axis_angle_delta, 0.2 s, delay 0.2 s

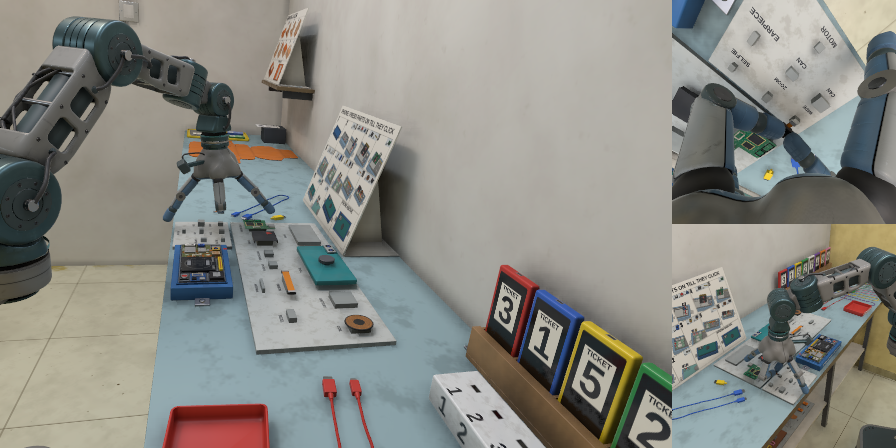R 609 126 39, 9 -4 -99, 36 93 -1, 6, tips 0 -12 128, 114 0 146, 0 13 128, -115 0 146. Camera 178 -834 389, 60 74 -31, 80 -60 11

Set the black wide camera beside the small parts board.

position: 0.9 1.8 -1.5; rotation: 0.31 -0.93 0.19 0.5; gripper: 0.2; thumb: 0.0 0.1 -0.1; index: 0.4 0.0 -0.3; middle: 0.0 -0.1 -0.1; ring: -0.4 0.0 -0.4
